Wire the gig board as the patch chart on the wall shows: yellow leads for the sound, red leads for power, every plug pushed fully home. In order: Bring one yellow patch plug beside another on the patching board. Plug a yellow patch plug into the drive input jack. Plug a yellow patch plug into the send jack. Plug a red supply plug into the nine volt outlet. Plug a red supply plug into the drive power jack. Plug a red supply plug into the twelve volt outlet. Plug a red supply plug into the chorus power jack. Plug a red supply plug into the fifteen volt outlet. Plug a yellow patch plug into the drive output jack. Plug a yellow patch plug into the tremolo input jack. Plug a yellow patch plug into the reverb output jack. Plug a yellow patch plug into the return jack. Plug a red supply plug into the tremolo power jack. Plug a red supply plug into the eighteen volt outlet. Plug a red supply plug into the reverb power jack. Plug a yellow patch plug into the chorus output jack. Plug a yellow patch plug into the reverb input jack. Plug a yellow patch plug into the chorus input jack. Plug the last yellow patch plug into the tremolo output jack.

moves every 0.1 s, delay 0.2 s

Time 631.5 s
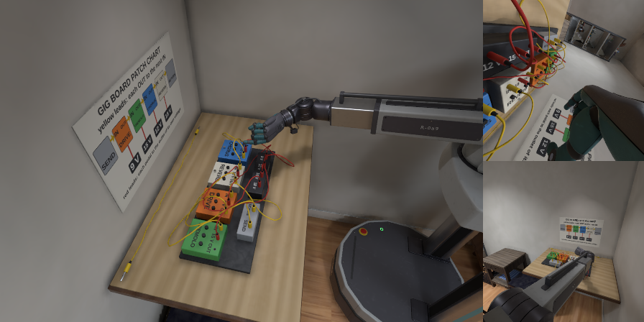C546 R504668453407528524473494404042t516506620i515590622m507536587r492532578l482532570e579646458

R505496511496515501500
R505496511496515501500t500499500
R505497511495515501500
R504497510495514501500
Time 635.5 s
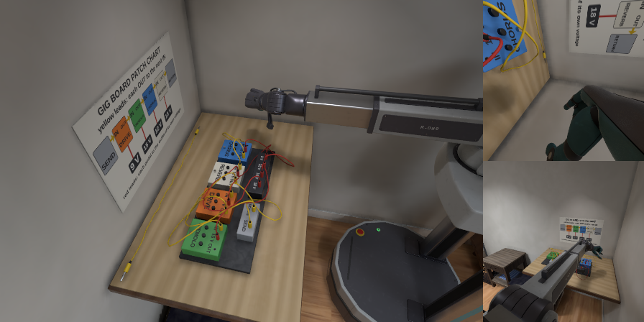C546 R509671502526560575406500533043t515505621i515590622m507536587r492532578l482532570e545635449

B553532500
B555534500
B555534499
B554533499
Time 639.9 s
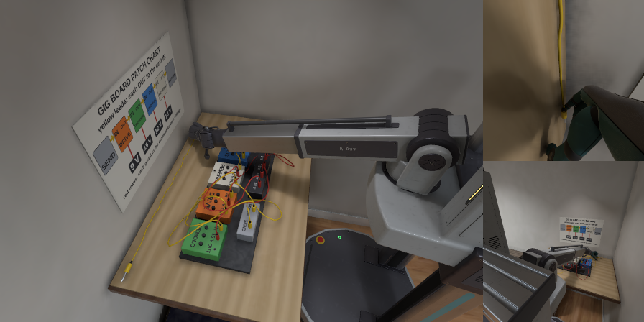C546 R450719511526560576405500532043t514505621i515590622m507536587r492532578l482532570e485677456

R511501496500504500500
R508501496500503500500
R506500497500503500500t499499500
R504500498
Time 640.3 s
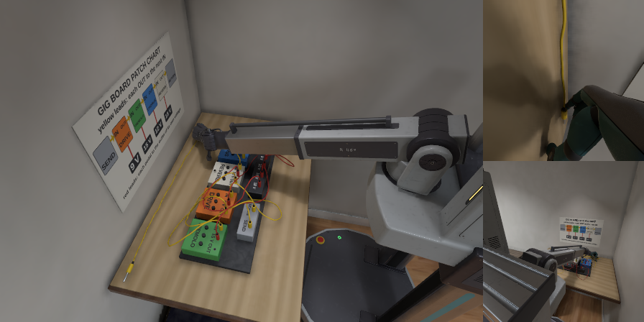C546 R454719509530560574407500537042t514506621i515590622m507536587r492532578l482532570e487677454

R501499499t500500499i500499498
R496496499499501500500t501505492i500495492
R493493500t501508488i500492488
R492493503t502511487i502490485
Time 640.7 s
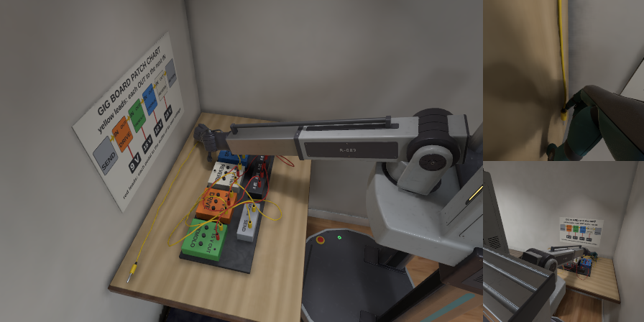C546 R455718508531560573408500539040t514507619i515588620m507536587r492532578l482532570e487676453

R493495507t502510491i502490490
R493497509t502510494i502490495
R493498509t501510497i501490499
R493500508t500505499i500494500
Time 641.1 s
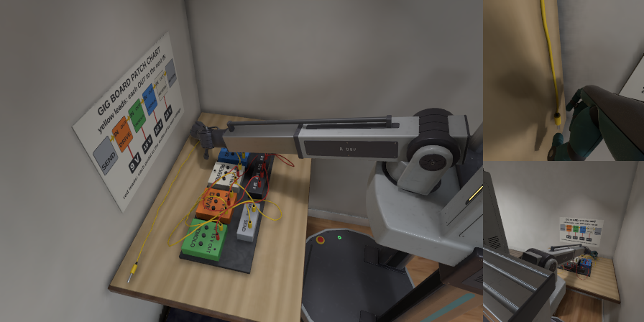C546 R452716510531561573408500540020t517520606i517575606m507536587r492532578l482532570e483674455

R494501508t500504500i500496500
Rt500502500
R499500502
Rt500499499i501497499m500500499
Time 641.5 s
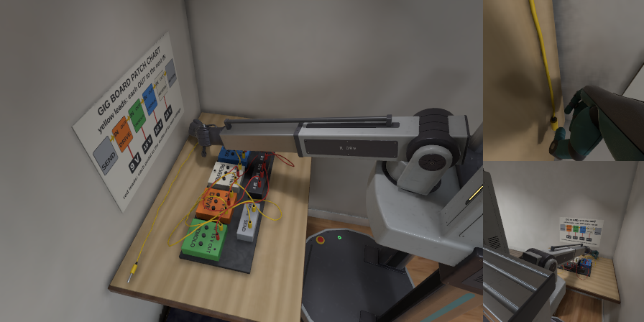C546 R449716513531561573408500540011t517526604i517569606m507536587r492532578l482532570e481674457

Rt500502498i501494497m500499497r500499497l501500498
Rt500499500i500499500m499500500r500500499l500501500
Rt500501500i499502500l500500501
Rt500500501i499503501
R503500501501496499500
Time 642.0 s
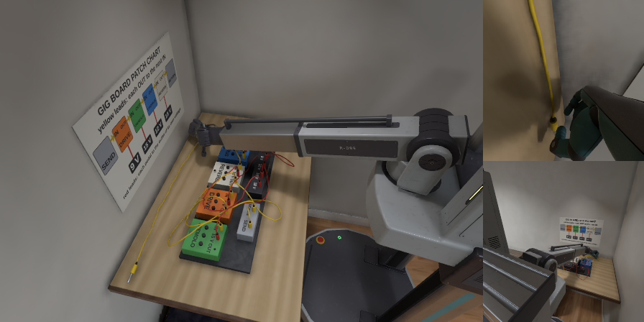C546 R449716513531561573408500539008t517527603i518565604m506535586r492532577l482532569e481674457

R506501502501493499500
R506503504
R503505505500498500500
R501506505
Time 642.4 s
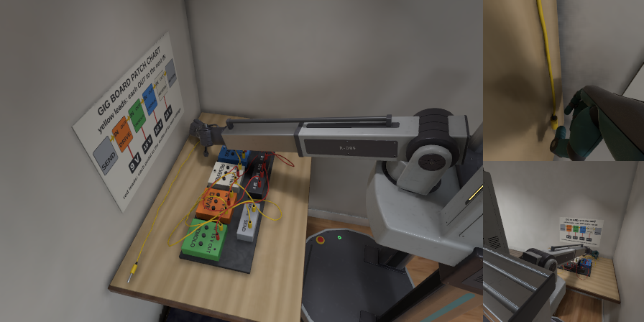C546 R451717514527560576406500534009t517528604i518567605m506536587r492532578l482532571e485675458

R501506504
R501506503
R501506502
R500505501
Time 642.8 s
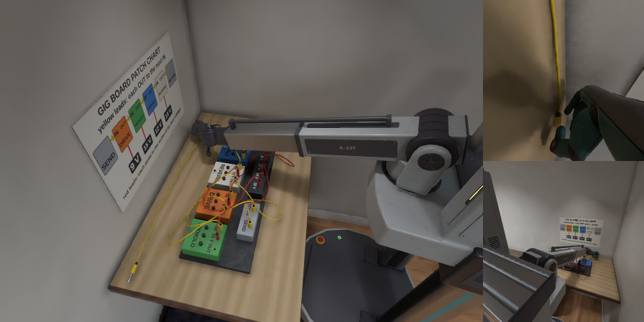C546 R451719515527560576406500533009t517528604i518567605m506536587r492532578l482532571e485677460

R500504500
R500503500
R500502501t500502500i500499500
R500501501t500505500i500496500
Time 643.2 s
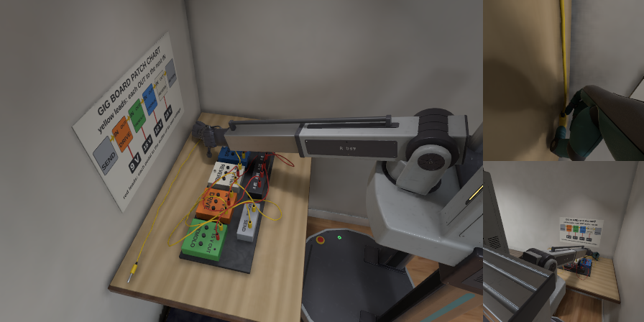C546 R452721516527559576406500533009t517528604i518567605m506536587r492532578l482532571e486679460

hold
R500501500i501495500
R500502500i501495499
Rt501502500i501495499
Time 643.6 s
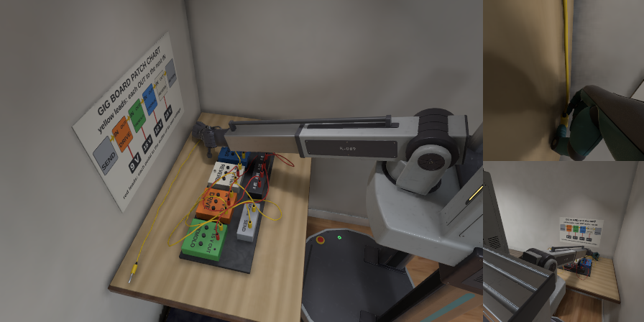C546 R452721516527560576406500533003t517532604i518565605m506536587r492532578l482532571e486679460

R500503501t500502500i501494498
Rt500503500
hold
R501503500t500503500
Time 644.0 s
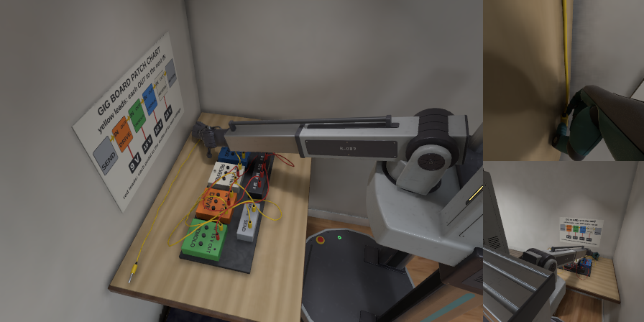C546 R451721516526560576406500533001t517534604i518563605m506536587r492532578l482532571e485679460

hold
Rt501500500
Rt500498499i500499499
Rt501502498i501494497m501500499r500499499l501500499
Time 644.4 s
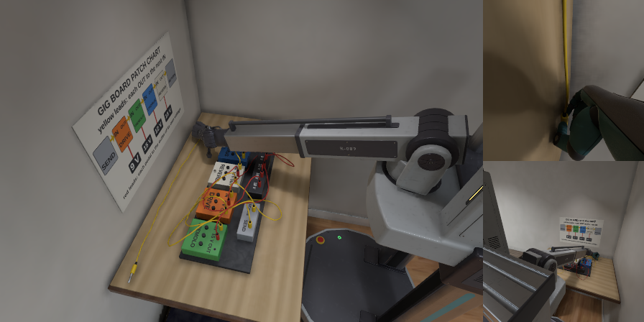C546 R451721516526560576406500533000t517536604i518563605m506536587r492532578l482532571e485679460

Rt501508495i502490494m501498496r500499496l501499497
Rt502511494i503486492l502499496
Rm500498496r500499496l502499496
Ri502488494m500498496r500499496l502500496
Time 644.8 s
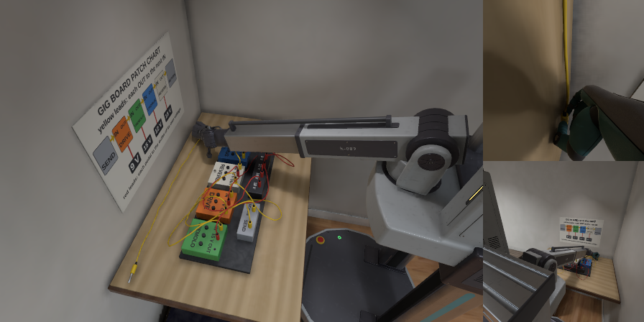C546 R451721516526560576406500533000t517537603i518562604m507535584r492531576l482531569e485679460

Rm500498496r500499496l501499496
Rt502510494m500499496r500499496l501499496
Rm500499496r500499496l501499496
R500501500m500499496r500499496
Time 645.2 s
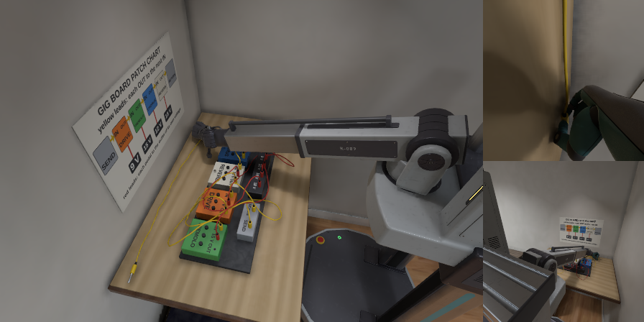C546 R451721516527560576406500533000t517537603i518561604m507532580r492530572l483530563e485679460

R500497500499500500500m500499496r500499496l501500498
R500491499498500500500m500499496r500499496l501501498
R500482499497500501500t501509495i502492496m500500497r500500496
R500475497495500501500t501505497i501496498m500500497r499500496l500501499
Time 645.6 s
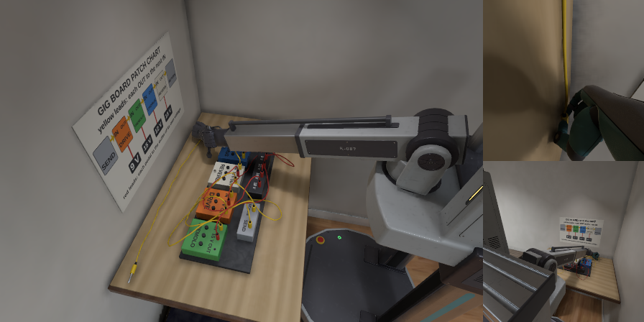C546 R451720516527560575406500533000t518537603i519560604m507531575r492529568l483529560e486677460

R501464494491500503500t501504498i501497499l500501499
R504456491487500504500m500501498r499500497
R508454488484500506500t500505497i500495498m500501498
R511457486483500506500t500506496i500494497
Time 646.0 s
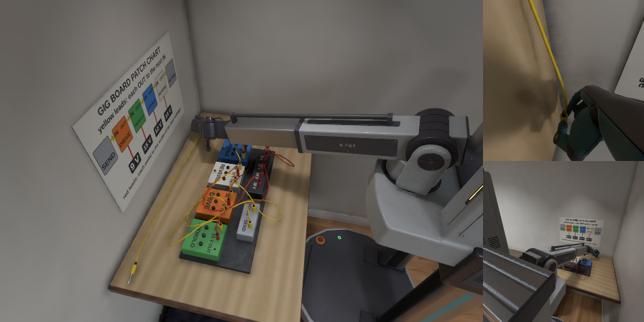C546 R452708513525568569406500533000t518537603i519561604m507531572r492529565l483531557e488661461

R513461486482501506500t501507496i501493496
R514464486482501506500t501509495i502492495
R517467487482500506500t501510495i502491495
R520469486482500506500t501511494i502490495
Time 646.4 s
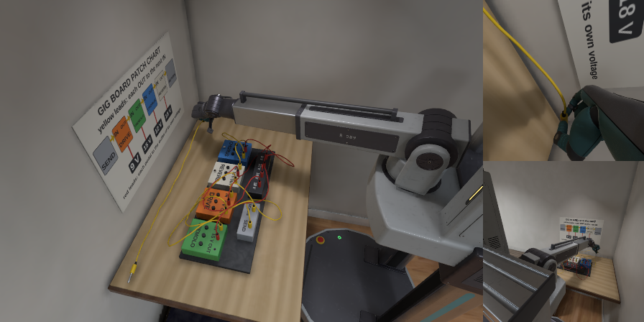C546 R456691507518585550406501534000t518537603i519561604m507532570r492529564l483531556e497640463

R522472486482501506500
R524474487481501506500t502512494i502489495
R525478487481501505500t502512493
R526481487482501505500
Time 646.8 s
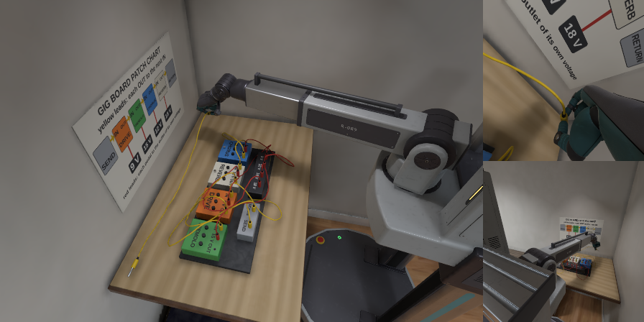C546 R464679500510596527406501534000t517537603i519560604m507532570r492529564l483531556e509626467

R526484488482502505500
R527487488481502505500
R528489488481502505500
R530491488481502505500
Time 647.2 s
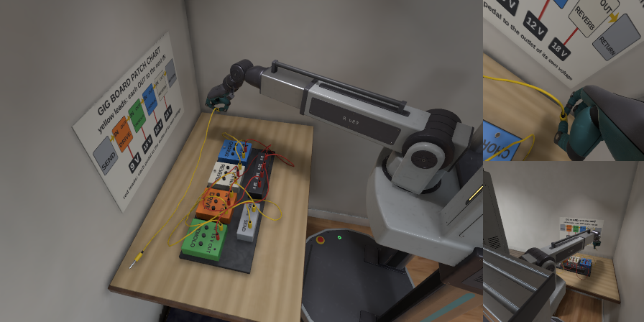C546 R475671493503600501406502535000t517537603i521560605m507532570r492529564l483531556e522619471

R530493488481502504500
R529494488481502504500
R527497489481503504500
R526502489481503504500
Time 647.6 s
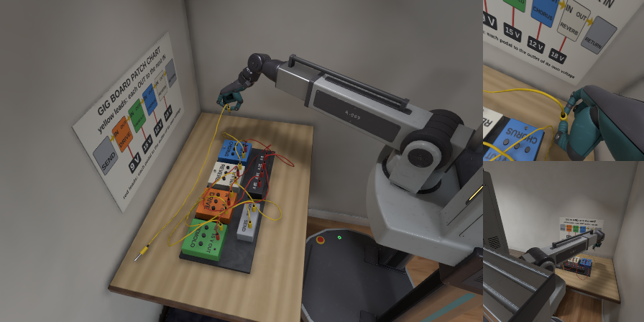C546 R487666487495597475407505537000t517537603i521560605m507532570r492529564l483531556e536618476

R525511489481503504500
R522521489482503504500t504512493
R516534491485502503500
R511542494489501502500t503510494i499491495
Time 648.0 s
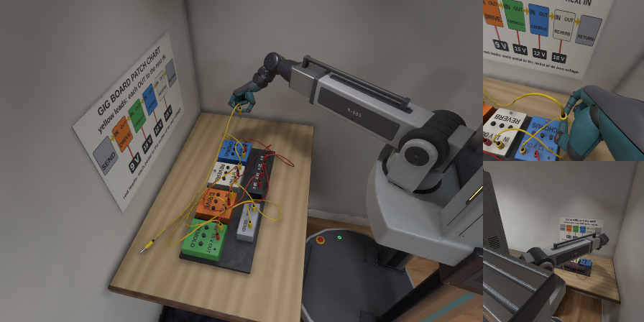C546 R498668481487586451408508539000t517537603i521560605m507532570r492529564l483531556e548625479

R505540498494501501500t503511493i500490494
R502533500t502512493i500489494
R500524500499500500500i502490494
R500517500t502513492
